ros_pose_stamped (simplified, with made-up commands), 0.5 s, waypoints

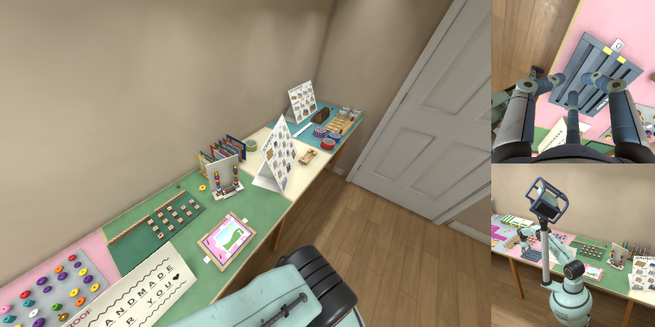R 211 638 81, 0 2 -100, 100 0 0, 29, tips 0 -22 147, 19 11 147, -19 11 146. Base. Camera 27 149 741, 51 -54 -67, -73 -69 0
pose: {position: {x: 0.2108, y: 0.6380, z: 0.0805}, orientation: {x: -0.709, y: -0.706, z: -0.005, w: 0.006}}
gripper: {position: 0.0285}
thumb: {thumb_x: 0.0000, thumb_y: -0.0224, thumb_z: 0.1465}
index: {index_x: 0.0195, index_y: 0.0114, index_z: 0.1466}
middle: {middle_x: -0.0190, middle_y: 0.0109, middle_z: 0.1464}
base: {forward: 0.0000, left: 0.0000, turn_left: 0.000}

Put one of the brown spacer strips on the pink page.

pose: {position: {x: 0.2112, y: 0.6383, z: 0.0803}, orientation: {x: -0.709, y: -0.705, z: -0.004, w: 0.006}}
gripper: {position: 0.0281}
index: {index_x: 0.0195, index_y: 0.0115, index_z: 0.1466}
middle: {middle_x: -0.0190, middle_y: 0.0109, middle_z: 0.1465}
base: {forward: 0.0157, left: 0.0695, turn_left: 0.002}
